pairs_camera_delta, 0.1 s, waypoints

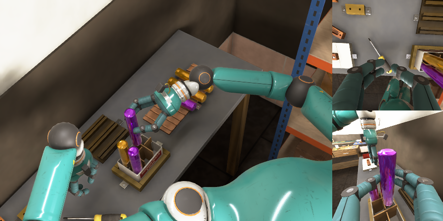R -91 38 1194, -82 57 -7, -51 -69 52, 27, tips 0 -22 145, 12 22 146, -12 21 147. L -217 199 1145, 6 59 81, 60 -67 44, 13, tips 0 16 146, 12 -15 146, -12 -14 147. Base. Camera 1190, -6 -58 -81

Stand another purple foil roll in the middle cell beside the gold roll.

R: position x=+1 y=+0 z=+0 rotation rx=+0.3 ry=-0.1 rz=+0.0 grip=-15 thumb thumb_x=+0 thumb_y=+10 thumb_z=-3 index index_x=+0 index_y=-5 index_z=-1 middle middle_x=+0 middle_y=-11 middle_z=-3 | L: position x=+0 y=+0 z=+0 rotation rx=-0.6 ry=-0.2 rz=+0.2 grip=+1 thumb thumb_x=+0 thumb_y=+1 thumb_z=+1 index index_x=+0 index_y=+0 index_z=+0 middle middle_x=+0 middle_y=+0 middle_z=+0 | base forward=+0 left=+0 turn_left=-0.1
